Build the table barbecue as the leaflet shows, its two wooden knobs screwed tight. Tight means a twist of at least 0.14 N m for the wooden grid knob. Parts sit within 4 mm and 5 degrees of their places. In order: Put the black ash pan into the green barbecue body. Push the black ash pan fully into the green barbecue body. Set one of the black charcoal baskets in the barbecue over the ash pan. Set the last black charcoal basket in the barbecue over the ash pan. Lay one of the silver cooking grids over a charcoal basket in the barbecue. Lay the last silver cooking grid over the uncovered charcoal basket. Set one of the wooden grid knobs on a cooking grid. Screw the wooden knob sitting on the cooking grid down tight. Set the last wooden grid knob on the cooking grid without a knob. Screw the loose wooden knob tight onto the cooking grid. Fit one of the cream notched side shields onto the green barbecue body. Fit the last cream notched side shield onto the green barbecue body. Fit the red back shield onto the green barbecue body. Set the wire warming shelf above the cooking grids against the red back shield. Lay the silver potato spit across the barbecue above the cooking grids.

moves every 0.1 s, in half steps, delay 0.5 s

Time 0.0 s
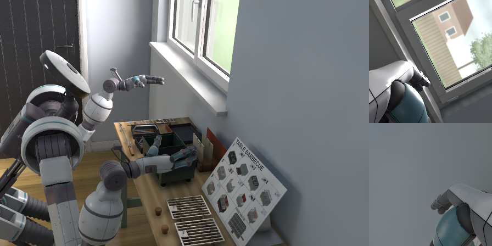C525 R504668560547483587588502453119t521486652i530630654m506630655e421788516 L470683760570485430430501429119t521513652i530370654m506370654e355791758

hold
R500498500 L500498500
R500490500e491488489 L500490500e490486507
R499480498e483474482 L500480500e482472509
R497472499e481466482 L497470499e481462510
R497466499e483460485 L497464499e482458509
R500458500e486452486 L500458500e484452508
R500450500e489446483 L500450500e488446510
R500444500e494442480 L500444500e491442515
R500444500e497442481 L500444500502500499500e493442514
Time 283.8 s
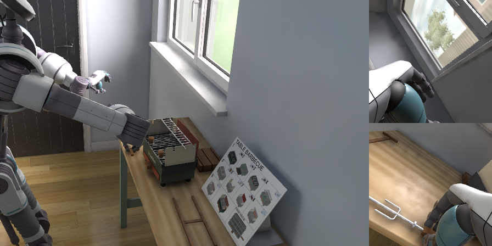C525 R447759708500600501595500530011t522541653i530572654m506573654e462674596 L395710809525569568475572435052t521478653i530406655m506406655e275639780

R500454500506500501500e513478487
R500456500507500503500e513480487
R500468500
hold
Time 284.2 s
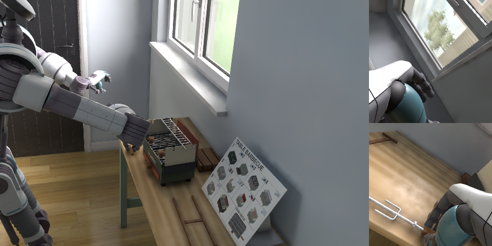C525 R447758708500600501595500530010t521542652i529572654m505573654e463673595 L395710809525569568475572435052t521478653i530406655m506406655e275639780

R500496500
hold
hold
R496472486
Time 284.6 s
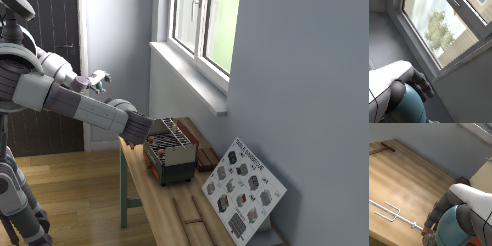C525 R447748708499600505595500530010t522542652i530572654m506572653e465669593 L395710809525569568475572435052t521478653i530406655m506406655e275639780

R493444471503498501500
R490418456e521458460
R487408448e524450456
R488400446501498502500e523448451
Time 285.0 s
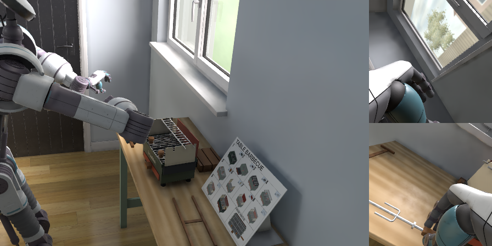C525 R448746708498600505595500530010t522542652i530572654m506572653e465669592 L395710809525569568475572435052t521478653i530406655m506406655e275639780

R491400443501498502500e521448445
R501404437501498502500e520446436
R514406431e518444426
R531418424501498502500e512446409
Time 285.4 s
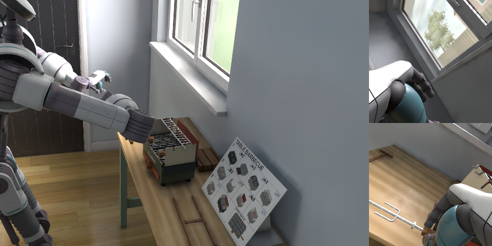C525 R446737703498600506595500531010t522542652i530572654m506572653e468664587 L395710809525569568475572435052t521478653i530406655m506406655e275639780

R548428420e504448394
R564444419503498501500e497454382
R572460421503496501500e489460378
R580474421e482468378
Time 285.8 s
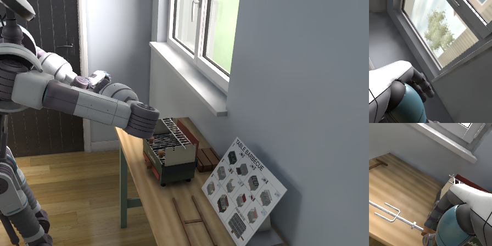C525 R445716691498600508595499532010t522542652i530572654m506572653e472653576 L395710809525569568475572435052t521478653i530406655m506406655e275639780

R586476424503498501500e473470383
R589484424503498501500e467474388
R589486424503498501500e464476394
R588486423503498501500e459478402
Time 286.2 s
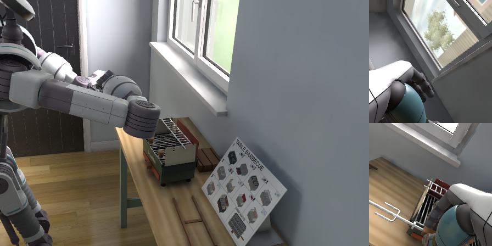C525 R454701675498600509594499534010t522542652i530572654m506572653e474643555 L395710809525569567475572435052t521478653i530406655m506406655e275639780

R588492423503498501500e458482408
R587498421503498501500e457486416
R584506421503498501500e457490423
R578510422e458494432
